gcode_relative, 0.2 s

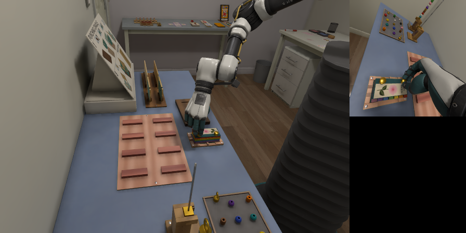R 312 -432 822, 0 0 -100, 96 29 0, 5, tips 15 36 125, 23 55 125, 6 57 126, -10 40 66, -21 39 59. Base. Camera 892 -176 1310, -70 -44 -57, -56 82 5

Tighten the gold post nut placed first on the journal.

G91 G1 X0.1 Y0.4 Z0.4 A0.2 B-0.1 C-13.3 S5.1
M100 (index) 0.1 0.9 -0.6
